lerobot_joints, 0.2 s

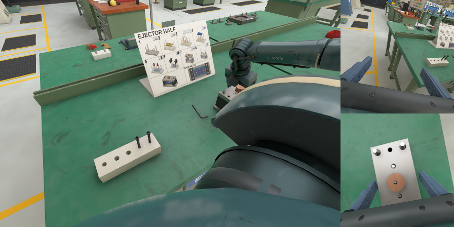R joints 70 107 -86 102 -111 77 102, 252 -658 94, -8 -38 -92, -98 20 0, 94. L joints -30 30 76 133 -67 83 -35, 278 390 264, 79 -53 -32, -56 -83 0, 110. Torso joints 388. Base. Head -46 45. Camera 86 -58 498, 49 -50 -71, -72 -70 0
{"right_j1.pos": 69.8, "right_j2.pos": 107.1, "right_j3.pos": -86.1, "right_j4.pos": 101.9, "right_j5.pos": -110.7, "right_j6.pos": 77.3, "right_j7.pos": 102.0, "right_grip.pos": 85, "left_j1.pos": -30.2, "left_j2.pos": 30.5, "left_j3.pos": 75.8, "left_j4.pos": 133.1, "left_j5.pos": -66.5, "left_j6.pos": 82.8, "left_j7.pos": -35.2, "left_grip.pos": 100, "t1.pos": 388.0, "forward.pos": 0.0, "left.pos": 0.0, "turn_left.pos": 0.0, "pan.pos": -45.7, "tilt.pos": 45.1}

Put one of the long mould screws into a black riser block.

{"right_j1.pos": 72.8, "right_j2.pos": 108.2, "right_j3.pos": -83.9, "right_j4.pos": 103.0, "right_j5.pos": -110.2, "right_j6.pos": 81.8, "right_j7.pos": 99.5, "right_grip.pos": 85, "left_j1.pos": -30.2, "left_j2.pos": 30.6, "left_j3.pos": 75.9, "left_j4.pos": 133.1, "left_j5.pos": -66.5, "left_j6.pos": 82.9, "left_j7.pos": -35.1, "left_grip.pos": 100, "t1.pos": 387.8, "forward.pos": -0.2, "left.pos": -0.1, "turn_left.pos": 0.0, "pan.pos": -45.7, "tilt.pos": 45.1}
